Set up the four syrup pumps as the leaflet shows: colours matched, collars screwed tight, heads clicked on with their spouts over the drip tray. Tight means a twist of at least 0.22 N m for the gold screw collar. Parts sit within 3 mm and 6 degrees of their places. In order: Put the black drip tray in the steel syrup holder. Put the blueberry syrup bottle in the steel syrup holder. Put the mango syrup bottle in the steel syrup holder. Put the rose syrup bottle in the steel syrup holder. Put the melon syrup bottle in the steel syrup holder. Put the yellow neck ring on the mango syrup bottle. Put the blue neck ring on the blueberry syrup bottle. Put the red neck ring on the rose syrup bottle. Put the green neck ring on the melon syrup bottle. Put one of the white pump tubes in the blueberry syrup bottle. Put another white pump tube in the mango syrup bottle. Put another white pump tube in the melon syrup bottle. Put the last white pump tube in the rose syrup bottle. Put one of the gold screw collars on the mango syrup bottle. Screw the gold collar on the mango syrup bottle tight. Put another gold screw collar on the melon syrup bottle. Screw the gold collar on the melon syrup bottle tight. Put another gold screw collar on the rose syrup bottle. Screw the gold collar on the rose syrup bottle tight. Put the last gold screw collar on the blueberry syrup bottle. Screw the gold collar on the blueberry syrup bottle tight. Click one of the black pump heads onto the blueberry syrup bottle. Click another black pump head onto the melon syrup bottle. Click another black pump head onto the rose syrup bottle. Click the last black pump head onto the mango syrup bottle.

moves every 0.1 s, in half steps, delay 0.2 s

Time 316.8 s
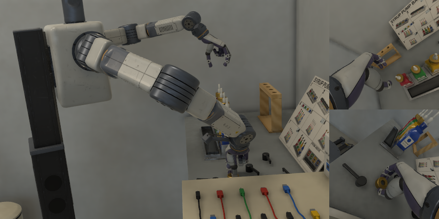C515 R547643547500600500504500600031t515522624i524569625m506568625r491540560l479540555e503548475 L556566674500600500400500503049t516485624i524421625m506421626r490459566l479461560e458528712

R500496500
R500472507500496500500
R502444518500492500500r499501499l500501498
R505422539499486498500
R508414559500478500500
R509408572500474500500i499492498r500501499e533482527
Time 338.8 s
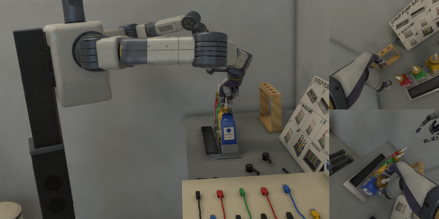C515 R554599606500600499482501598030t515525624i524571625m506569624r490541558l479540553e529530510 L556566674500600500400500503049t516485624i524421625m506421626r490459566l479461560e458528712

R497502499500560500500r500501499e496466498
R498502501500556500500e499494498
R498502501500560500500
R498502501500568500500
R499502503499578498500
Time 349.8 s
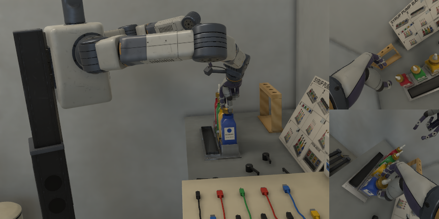C515 R554600606500600499489501599047t515516624i524577626m506578625r490540566l479539559e529528512 L556566674500600500400500503049t516485624i524421625m506421626r490459566l479461560e458529712

R501500502500388500500e513518605
R501502502500388500500
R501502502497390499500e500502618
R500502500497388499500
R500498500499388498500e490488605
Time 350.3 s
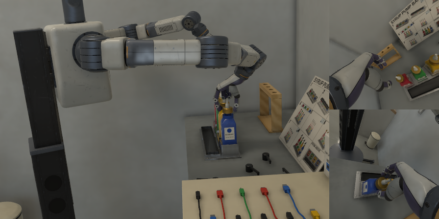C515 R554600607500600501410500543047t515516624i524577626m506578625r490540566l479539559e533536534 L556566674500600500400500503049t516485624i524421625m506421626r490459566l479461560e458528712

R500500500498390497500
R502500499497388495500
R502500499496412498500
R503500501496454498500
R504500500
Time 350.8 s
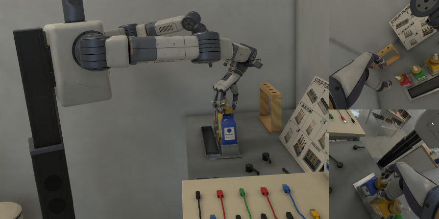C515 R553600607499600502415500448047t515516624i524577626m506578625r490540566l479539559e530534558 L556566674500600500400500503049t516485624i524421625m506421626r490459566l479461560e458528712

R503500498499498498500
hold
hold
R500500500499504498500t500512500i500488499m501489500
R500500500500514500500e501494497
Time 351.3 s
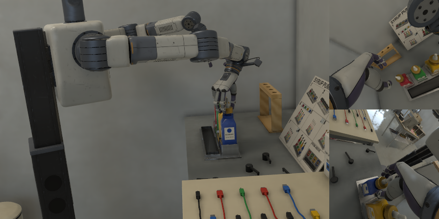C515 R554600607499600500427500431047t515516624i524577626m506578625r490540566l479539559e530534560 L556566674500600500400500503049t516485624i524421625m506421626r490459566l479461560e458528712

R500502500500546500500t500504500i500499500m500495500
R502500499500582500500t501506498i499498499m500500499r500500499
R502502499500602500500t503517495i498492498m499496497r500500497l500500497e511516439
R501500497500606500500t504527492i498486497m499490496
R499500498500606500500i498486497r500500497e511504404
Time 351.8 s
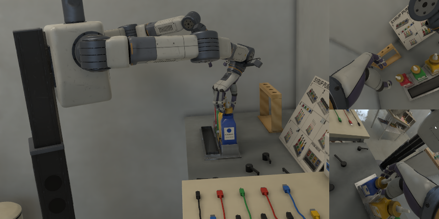C515 R554600607500600500410500457034t514522624i524572625m506571625r490540566l479539559e531535557 L556566674500600500400500503049t516485624i524421625m506421626r490459566l479461560e458529712

R499500498503606501500t505525493i498483496m500489497r500500497l501501498
R499500498503606501500r500500497l501501498e501494388
R499500498503608501500t506526492r500500497l501501498 L500500500
R499500498502608499500r500500497l500500498e488482394
R499500498502604499500
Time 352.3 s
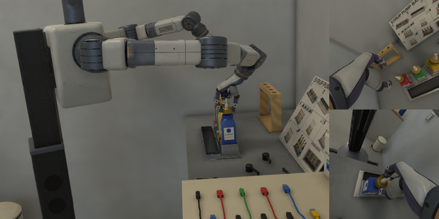C515 R554600607500600500413501548030t513525624i524570625m506568624r490540561l479540555e533536533 L556566674500600500400500503049t516485624i524421625m506421626r490459566l479461560e458529712

R497500499503600501500r500501497l500500498e485464422
R497500499503594501500
R497500499502578499500
R498500501502560499500r500501499l500501499e493434493
R498500501500550500500
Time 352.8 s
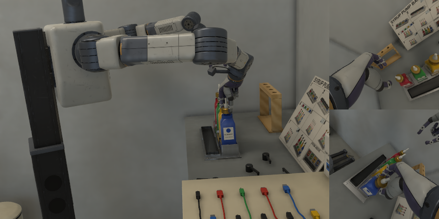C515 R554600606500600499485501599030t514525624i525571625m506568624r490540557l479540552e529528512 L556566674500600500400500503049t516485624i524421625m506421626r490459566l479461560e458529712

R498500501500548500500
R497500502500546500500r499502499l500501499e497448521
R497500502500548500500e499486506
R498502501500550500500e502522492
R500502500500552500500
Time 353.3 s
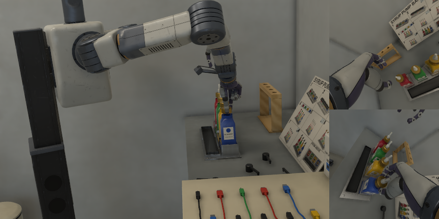C515 R554600606500600499533500594030t514525624i525571625m506568624r490542556l478542551e528512514 L556566674500600500400500503049t516485624i524421625m506421626r490459566l479461560e458529712

R500502500500556500500
R501502502500574500500
R499500503499592498500
R499500503499604498500e518518567
R501500502499604498500t512526492
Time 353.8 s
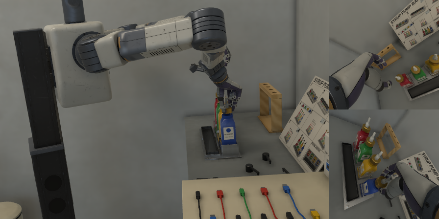C515 R554600606499600500575501566029t512525624i525570625m506568624r490543556l478542551e529518514 L556566674500600500400500503049t516485624i524421625m506421626r490459566l479461560e458529712

R499500503500578500500t516526492
R498500504498554501500i496482495m500494498e507508552
R498500504498540501500t513525491i496477493m500496500
R499500506497536499500t513523492m500499501
R498500508500534500500t513520494i498480494m500497499
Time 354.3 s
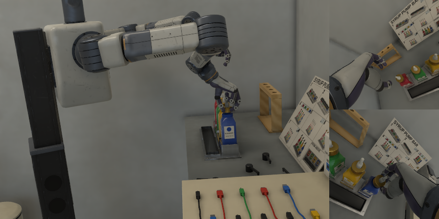C515 R554600606500600500600500497020t510530623i525570626m506560622r490543556l478542551e532522529 L556566674500600500400500503049t516485624i524421625m506421626r490459566l479461560e458529712

R501500509500540500500t512515496i499486496m500499500
R502500511501564502500t513510498i499489497m500502501e501516558
R502502511500582500500t511505499i498491498m500505502e499518574
R501502513500560500500t510502500i499494499m500506502
R504500514t506502500m500502501
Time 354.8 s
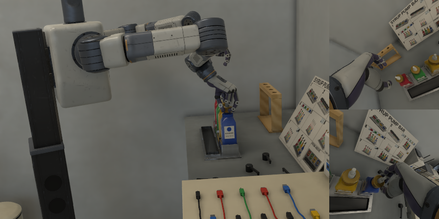C515 R554600605500600500594500465015t510532623i524566625m506557622r490543556l478542551e533525538 L556566673500600500400500503049t516485624i524421625m506421626r490459566l479461560e458529712

Rt508500501i501497500m500501501r500500501l501499501
Rt509498502i501498500r500499503l501499502
R501502502t509498502m500501501r500499504l501498503
Rr500499504l500499503
Rt508500501i500497500l500499503
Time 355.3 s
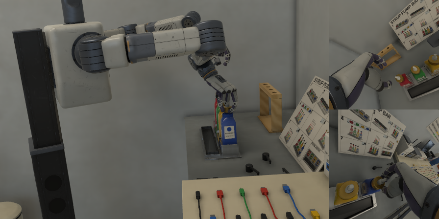C515 R553600605500600500577500436015t506533622i524563625m506563624r490542557l478541552e533526544 L556566673500600500400500503049t516485624i524421625m506421626r490459566l479461560e458529712

R501502506m500499500r500499502
Rt508501501
R501502502
hold
hold
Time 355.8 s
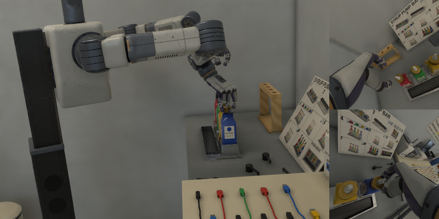C515 R553600605500600500577500436016t507532623i524563626m506563625r490541561l478540555e533526543 L556566674500600500400500503049t516485624i524421625m506421626r490459566l479461560e458529712

hold
R504502510500498500500t507502500i499497499m500499500
R504502514498488501500t507498501i500501500m500503501r500500501l501500501
R504502514498452501500t507490501i500509500m500510501r500500502l501499502
R503502512501414502500t508485501i500513499m500515500r500499503l501499503e500478443
R503502508501394502500t508486501i500511499r500499503e497470419
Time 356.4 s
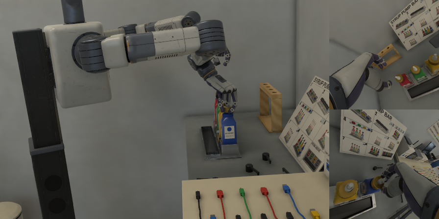C515 R554600605500600500581499441018t507531623i524565626m506563625r490541562l479540556e533526543 L556566674500600500400500503049t516485624i524421625m506421626r490459566l479461560e458529712

R500500500500390500500t505491500i500508500r500500502l500500502e492478408
R498498497500388500500t501497500i500503500
R498498497500390500500r500500501e483490409
R499500498500394500500t499501500i500499500
R498500501500398500500t499501500e484468451
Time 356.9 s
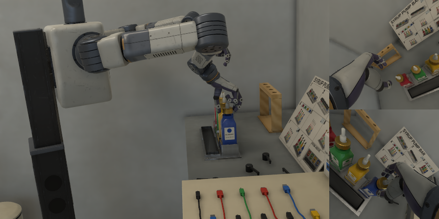C515 R554601607499600499595501531048t516515624i524578625m506577625r490540565l479539559e532521524 L556566674500600500400500503049t516485624i524421625m506421626r490459566l479461560e458529712

R500498500502414499500
R503498501502438499500e492464495
R502500499501450502500
R503498501500452500500e499498498
R503498501502460499500
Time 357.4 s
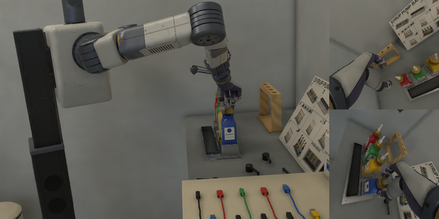C515 R553601606500600499552501585047t515516624i524577626m506577625r490540566l479539559e528514514 L556566674500600500400500503049t516485624i524421625m506421626r490459566l479461560e458529712

R502500499503476501500
hold
hold
hold
hold
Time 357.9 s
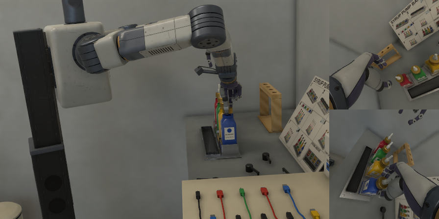C515 R554600606500600500527500596046t515516624i524577626m506577625r490540566l479539559e528516512 L556566674500600500400500503049t516485624i524421625m506421626r490459566l479461560e458529712

R500500500500504500500t500504500i500496500m500497500e500504496
R499502498500510500500t500509500i500491500m500491500e500506496
R499502498498526501500t500508499i499496499m500497499r500500499l500500499e499510491
R499500498498542501500t500503500i500496500m500497500r500501500l501500500e500524488
R500500500499550498500i500499500e500538486
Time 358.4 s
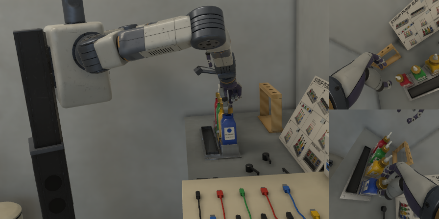C515 R554601606500600500532500595036t515521625i524572626m506572625r490540566l479539559e528517512 L556566674500600500400500503049t516485624i524421625m506421626r490459566l479461560e458529712

R501500502499556498500t501510498i500493499m500493499r500500499l500500499e503550493
R501500502500572500500t502521494i499489497m500489496r500500497l500500497
R502500499502588499500t503528491i498486496m500487495
R501500502502598499500r500500497l501500497
R501500502500606500500t506527492i497487497m499485496r500500497e519514575
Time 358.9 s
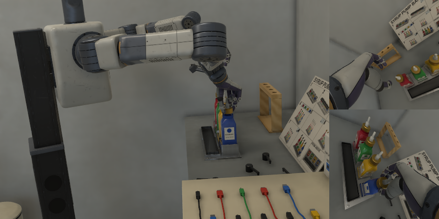C515 R554601606499600499576501565032t513524624i525569625m506571625r490540564l479539557e529526510 L556566674500600500400500503049t516485624i524421625m506421626r490459566l479461560e458529712

R502500499498608501500t510526492m499483495l501501498
R499500498500466500500t514526492r500500497l500500498
hold
Rt507527491i499492497r500501497l500500498
R500500496t500527491i499490497m499486495l500501498
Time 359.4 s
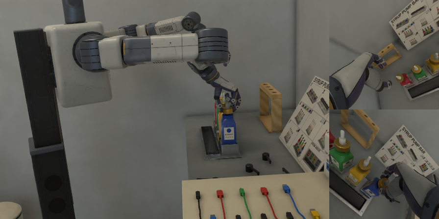C515 R554601608499600500596501529028t517525624i523566625m506571625r490540560l479540554e532530522 L556567675500600499400500503049t516485624i524421625m506421626r490459566l479461560e458529712

R502500503500498500500
Rt497527491i498489497r499501498l500501499
R500500500500510500500t498528490i498488497m501485494l500501499
R500500496500526500500
R499500498500532500500t498528490r500502499l500501499e506502529
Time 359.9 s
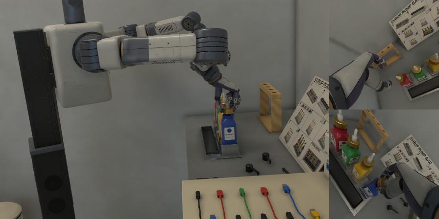C515 R554601607499600500592500539028t520526624i524566625m505570625r490541557l479540552e530530516 L556566674500600500400500503049t516485624i524421625m506421626r490459566l479461560e458529712

R499502503500530500500
R501502502500524500500
R500500500500520500500
R501500497500520500500t504528490i498490497m499482493
R501502497500520500500
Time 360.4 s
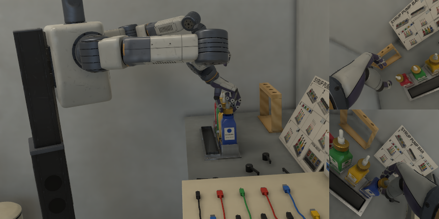C515 R553601607500600501599500515028t513526624i524565625m506572625r490543556l478542551e532531521 L556566674500600500400500503049t516485624i524421625m506421626r490459566l479461560e458529712

R500502500500520500500
R500502500498520501500t508528490i498491497
R499502498498516501500e503494520
R501502497500512500500t511528491m499480493
R501500497500510500500
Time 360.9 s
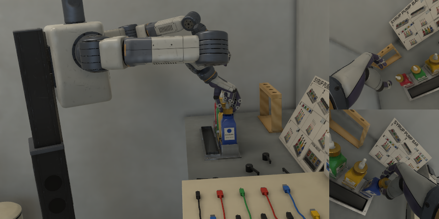C515 R553601607500600501600500499027t510526623i524564624m506573625r490543556l478542551e532532526 L556566674500600500400500503049t516485624i524421625m506421626r490459566l479461560e458529712

R499500498500498500500
Rt512528490
Rt504527490i499492498m500477491
Rt498523491m500476491
Rt492514494i499493498m500476490
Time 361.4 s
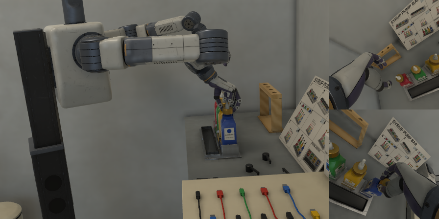C515 R553600607501600501600499497013t523537621i523560623m505571625r490543556l478542551e532531527 L556566674500600500400500503049t516485624i524421625m506421626r490459566l479461560e458529712

Rt495510497i499495499m500483494
R498502497498496501500t498503499i499500500m500496499
R500502496498486501500t500500499i500503500m500502500
R500502496498452501500t500498499i500505500m500505500
R500502496498420501500t499494500i501507500m500506499e489488429
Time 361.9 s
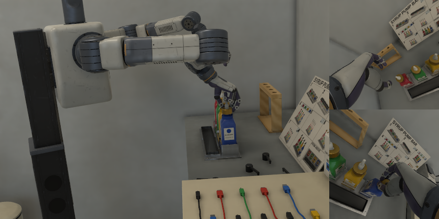C515 R553600607501600501600499499011t525538622i523558623m505570625r490543556l478542551e532531526 L556566674500600500400500503049t516485624i524421625m506421626r490459566l479461560e458529712

R499500494501404502500t493481503i501516502m501511500r500499502l500499501
R500498496500402500500t489477503i500516501m501506500r500498506l501498505e481480432 Le500500500
R501498497500408500500t487477502i500510501m501501500r500498504l500498504 L500502500
R501500502500418500500t491487501m500497500r500498507l501499506e491462478
R502498503503438501500t498499501i500500501
